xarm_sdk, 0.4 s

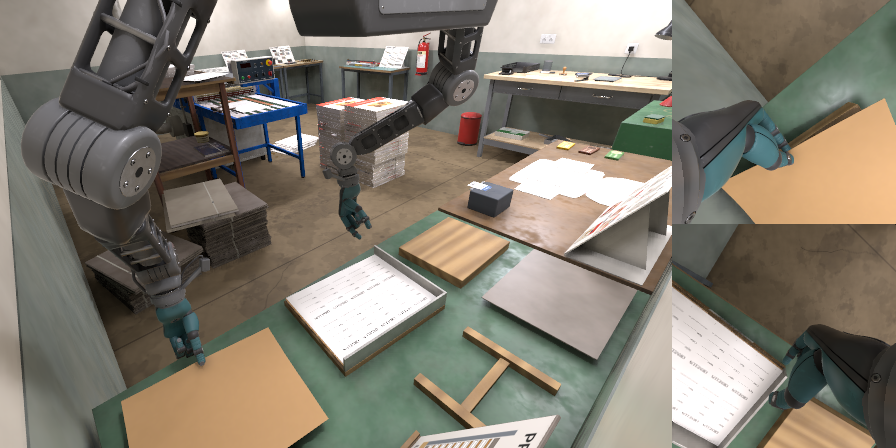R 176 -99 935, -81 -1 -59, 59 1 -81, 33, tips 15 14 124, 15 80 126, 6 44 75, -10 40 66. L 120 422 865, -82 6 -57, -57 -3 82, 0, tips 15 -36 125, 17 -51 126, 6 -44 74, -10 -40 66. Base. Camera -438 484 1465, 67 -53 -51, -64 -77 -4
right.set_servo_cartesian([176.1, -99.1, 935.1, -126.3, -0.2, 90.7])
right.set_gripper_position(289)
right.move_thumb(15.0, 13.9, 124.4)
right.move_index(15.5, 79.5, 125.5)
right.move_middle(6.4, 43.7, 74.6)
right.move_ring(-9.7, 40.3, 65.8)
left.set_servo_cartesian([120.1, 422.1, 865.0, 124.7, 3.4, -92.1])
left.set_gripper_position(0)
left.move_thumb(14.9, -36.4, 125.3)
left.move_index(16.9, -51.5, 125.5)
left.move_middle(6.1, -43.6, 74.1)
left.move_ring(-10.0, -40.4, 66.0)
base.move(0.0, 0.0, 0.0)

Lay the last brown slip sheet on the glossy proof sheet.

right.set_servo_cartesian([119.3, -183.0, 948.5, -128.9, -0.2, 90.8])
right.move_thumb(15.1, 13.8, 124.4)
right.move_index(15.5, 79.6, 125.5)
right.move_middle(5.7, 43.7, 74.5)
right.move_ring(-9.7, 40.4, 65.2)
left.set_servo_cartesian([104.6, 425.2, 937.8, 124.6, 3.3, -92.0])
left.move_thumb(15.9, -48.4, 122.4)
left.move_index(17.9, -45.5, 123.5)
left.move_middle(6.1, -43.6, 71.1)
left.move_ring(-10.0, -40.4, 63.0)
base.move(0.1, 0.0, 0.0)
